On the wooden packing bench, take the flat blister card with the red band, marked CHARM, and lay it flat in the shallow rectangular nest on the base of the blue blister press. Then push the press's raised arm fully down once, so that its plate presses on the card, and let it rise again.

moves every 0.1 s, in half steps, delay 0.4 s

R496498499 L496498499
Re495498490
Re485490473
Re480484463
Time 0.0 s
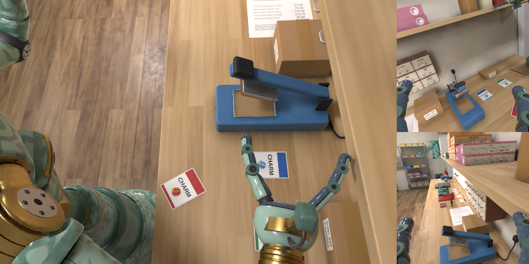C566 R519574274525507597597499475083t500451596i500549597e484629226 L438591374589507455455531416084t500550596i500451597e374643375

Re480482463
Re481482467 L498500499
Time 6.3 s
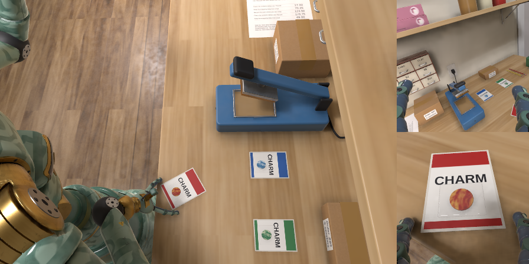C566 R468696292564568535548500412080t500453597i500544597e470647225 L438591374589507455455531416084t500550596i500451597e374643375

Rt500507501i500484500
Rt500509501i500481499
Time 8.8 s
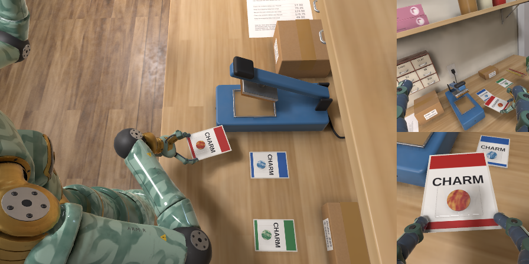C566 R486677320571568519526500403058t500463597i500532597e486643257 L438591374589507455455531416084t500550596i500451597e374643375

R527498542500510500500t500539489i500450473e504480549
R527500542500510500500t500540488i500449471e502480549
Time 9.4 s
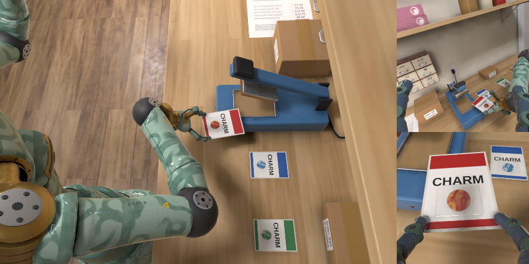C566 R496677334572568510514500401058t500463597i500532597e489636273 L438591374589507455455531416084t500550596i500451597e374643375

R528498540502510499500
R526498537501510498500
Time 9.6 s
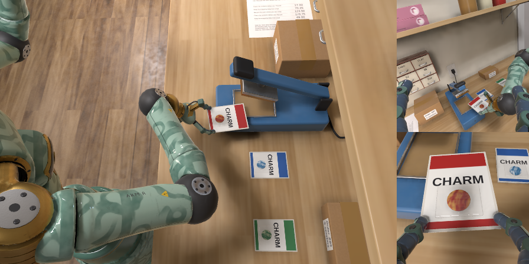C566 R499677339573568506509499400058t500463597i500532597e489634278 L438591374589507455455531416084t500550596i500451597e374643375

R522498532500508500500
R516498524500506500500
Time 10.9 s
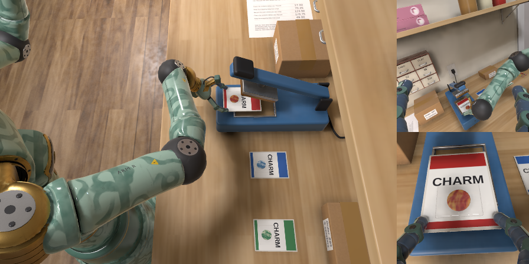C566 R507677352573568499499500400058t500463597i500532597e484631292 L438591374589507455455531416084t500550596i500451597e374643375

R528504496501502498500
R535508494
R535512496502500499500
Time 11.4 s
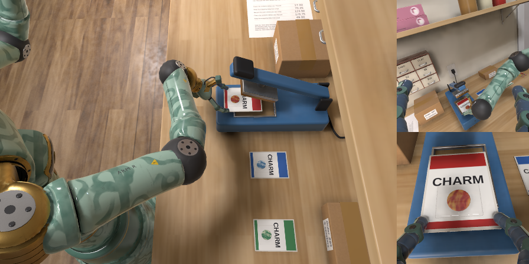C566 R510677352573568499498500400058t500463597i500532597e484631292 L438591374589507455455531416084t500550596i500451597e374643375

R501508496
hold
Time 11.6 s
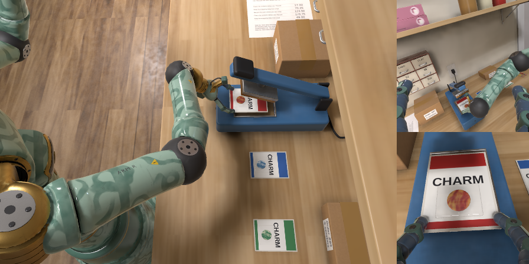C566 R514679352574567498498500400058t500463597i500532597e484631292 L438591374589507455455531416084t500550596i500451597e374643375

hold
R501500498t500541487
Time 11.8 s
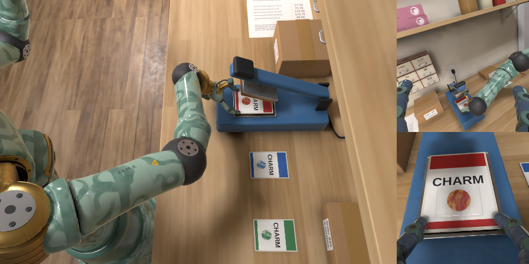C566 R516680352574567499498501400058t500463597i500532597e484632292 L438591374589507455455531416084t500550596i500451597e374643375

Rt500533493i500456481
R499498498t500513500i500482498
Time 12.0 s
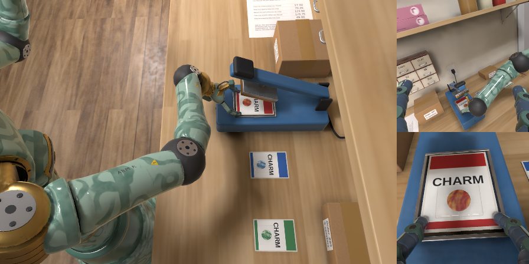C566 R516681352574567499498501400058t500463597i500532597e484632292 L438591374589507455455531416084t500550596i500451597e374643375

Rt500499500i500504500
R499494496t500497499i500507499
R497492497t500496499i500508499
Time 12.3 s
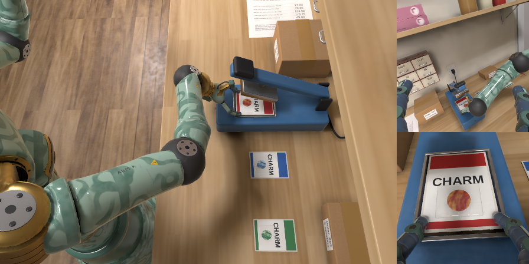C566 R516682352574567499498501400058t500463597i500532597e483632292 L438591374589507455455531416084t500550596i500451597e374643375

R488482498
R475470499t500499500
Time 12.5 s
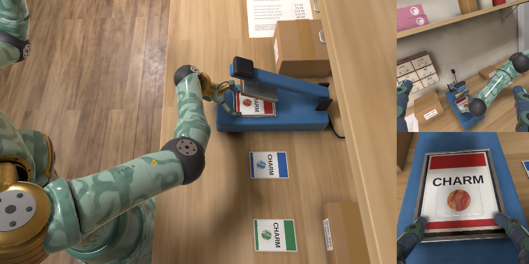C566 R516682352574567499498501400058t500463597i500533597e484632292 L438591374589507455455531416084t500550596i500451597e374643375

R456464499i500501500
R443466502498500501500i500499500
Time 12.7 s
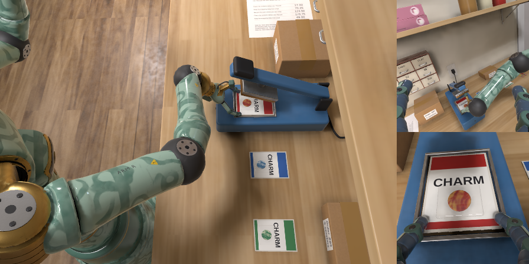C566 R516681352574567499498501400062t500462596i500535597e484632292 L438591374589507455455531416084t500550596i500451597e374643375

R449474503
R464480502499500502500
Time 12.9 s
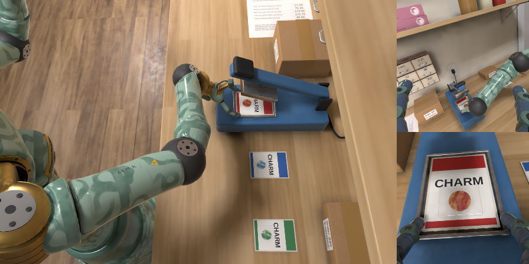C566 R514679352574567499498501400069t500460596i500540597e485631291 L438591374589507455455531416084t500550596i500451597e374643375

R482488499e500490508
R494496498
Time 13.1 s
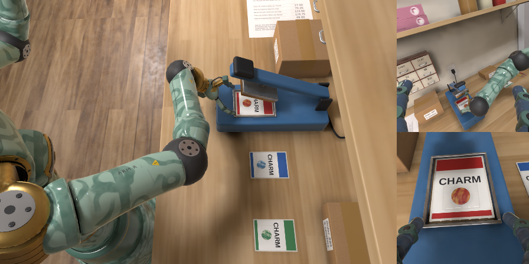C566 R509675352574567499498501400069t500460596i500540597e485630292 L438591374589507455455531416084t500550596i500451597e374643375

hold
hold
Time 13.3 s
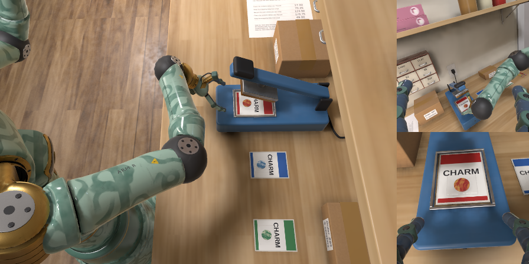C566 R504673353574568498498500400068t500460596i500539596e484630293 L438591374589507455455531416084t500550596i500451597e374643375

R497478497501500502500t500506500i500493500e507482504
R494454498501502504500t500512500i500487500e513462506
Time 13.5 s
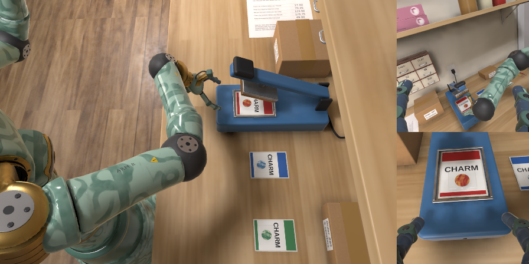C566 R502672353573568498498500400068t500460596i500539596e484629293 L438591374589507455455531416084t500550596i500451597e374643375

R492430498501506504500i500487500e515440511
R492410498500510506500t500508500i500487500e515424513
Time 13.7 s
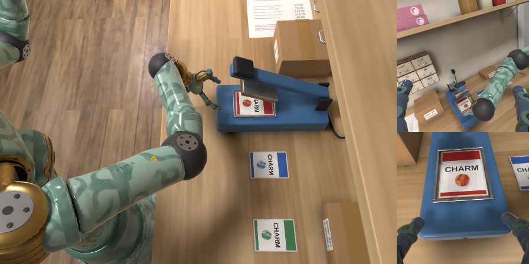C566 R502672353573568498498500400068t500460596i500539596e484629293 L438591374589507455455531416084t500550596i500451597e374643375

R497396497501512511500t500504500i500488500e513412512
R503392497502514513500t500503500i500488500e508404509
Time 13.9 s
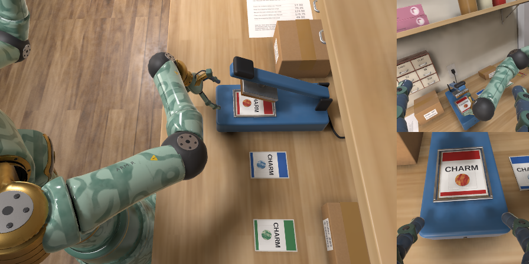C566 R502669353572569499498500400063t500463596i500536597e486625294 L438591374589507455455531416084t500550596i500451597e374643375

R513392498502518515500t500504500i500489500e501400504
R526400497502520515500t500508500i500495500e494412507 Le500498500
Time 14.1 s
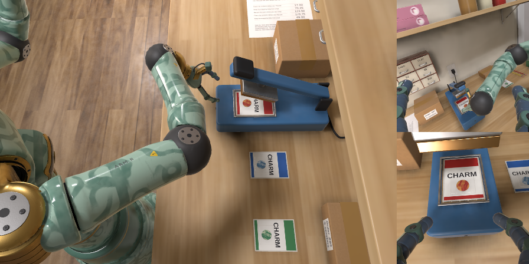C566 R501660353571570497495500400046t500471596i500528597e488616295 L438591374589507455455531416084t500550596i500451597e374643374

R551434497503516511500t500512500i500496500e496452501
R575472495502510509500t500506500e498486499
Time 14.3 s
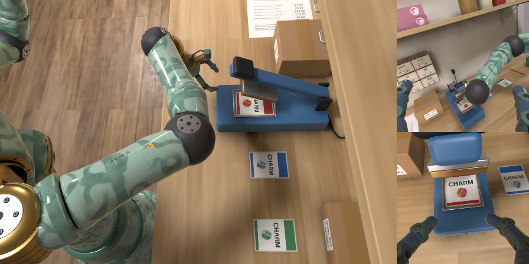C566 R501649353568573494490500400038t500473596i500522597e489606295 L438591374589507455455531416084t500550596i500451597e374642374

R568508496t500509497i500482493
R545532495501502502500t500504500i500499500
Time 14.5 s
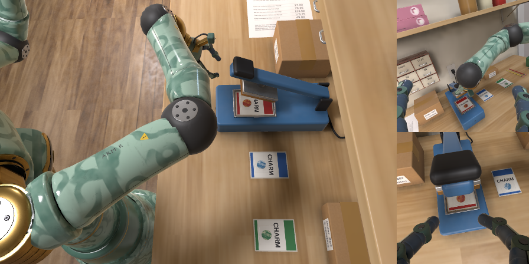C566 R503638353563577489483500401029t500475596i500515597e489595296 L438591374589507455455531416084t500550596i500451597e373642374

R518544495501502502500t500512496i500485493
R495546496501502502500t500500502i500507503
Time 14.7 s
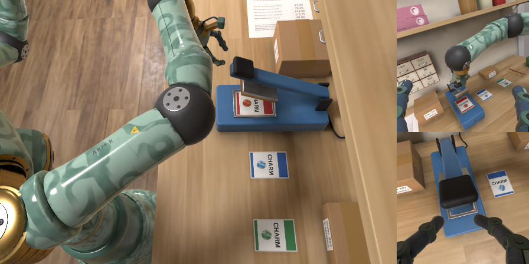C566 R509632353559580487478500403021t500482596i500514597e489594295 L438592374589507455455531416084t500550596i500451597e374643375

R480550498503500505500
R473556498503500509500
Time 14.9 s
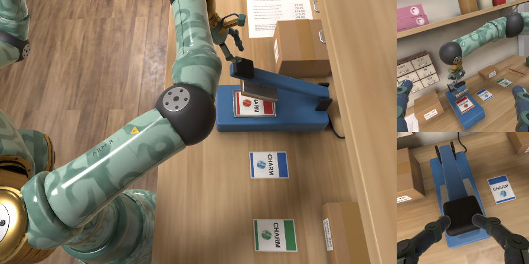C566 R516634353557581486477500403010t500486595i500507595e489596295 L438591374589507455455531416084t500550596i500451597e374643375

R474562496503500511500t500497501i500508503
R474564496503500511500t500498500i500508502
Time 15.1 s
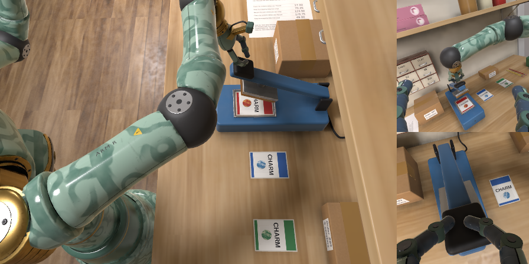C566 R518639353556581486476500403002t500491594i500504593e489598296 L438591374589507455455531416084t500550596i500451597e374643375

R480560496503500509500i500508502
R484552497502500509500i500508502
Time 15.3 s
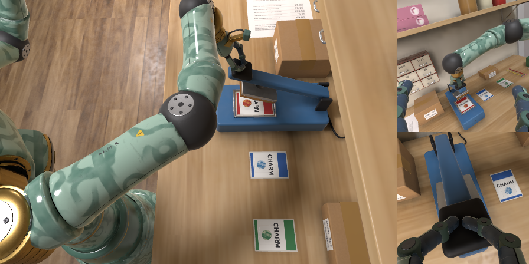C566 R515645353554583487476500403007t500489596i500506595e489601296 L438591374589507455455531416084t500550596i500451597e374643375

R489544497502500507500
R493536496501498504500i500507502
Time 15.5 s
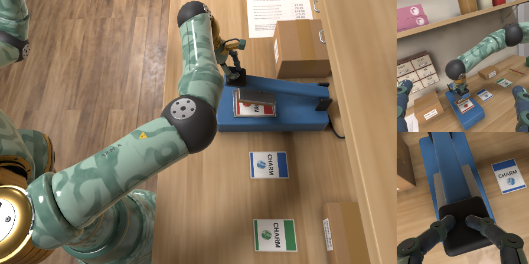C566 R512652353551585487476500403010t500488596i500508596e489605296 L438591374589507455455531416084t500550596i500451597e374643375

R495528496501498504500t500499501
R497522497501500504500i500506502
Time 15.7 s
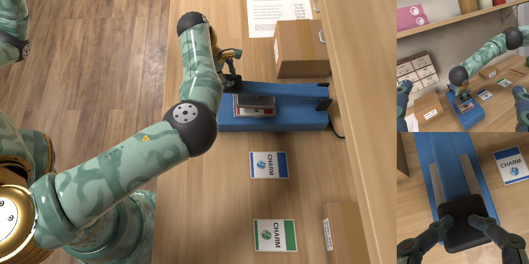C566 R511658353548587488475500403012t500487596i500510596e489608296 L438591374589507455455531416084t500550596i500451597e374643375

R497512495t500503499i500497499
R497508495t500507497i500488496
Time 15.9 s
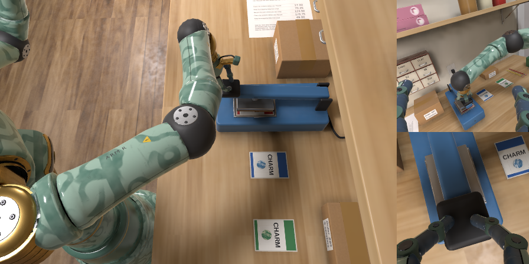C566 R510662353546588489476500403014t500487596i500512596e488610296 L438591374589507455455531416084t500550596i500451597e374643375

Rt500511495i500483492
Rt500512495i500482492
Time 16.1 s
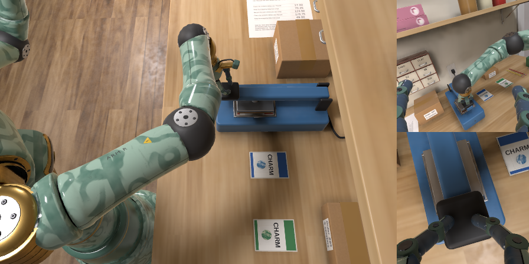C566 R509665353545589489476500403015t500487596i500513597e488611296 L438591374589507455455531416084t500550596i500451597e374643375

R499500496t500492503i500509503
R502486494499500498500t500488505
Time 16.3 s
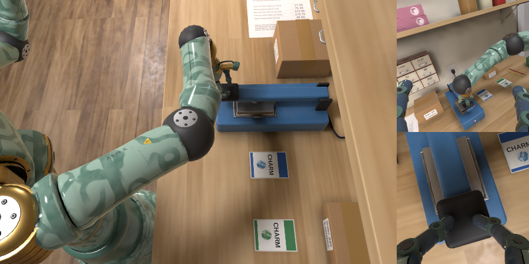C566 R509665353545589489476500403015t500487596i500513596e488612296 L438591374589507455455531416084t500550596i500451597e374643375

R504468495497500495500t500486505
R511448497498500493500t500487504i500509503
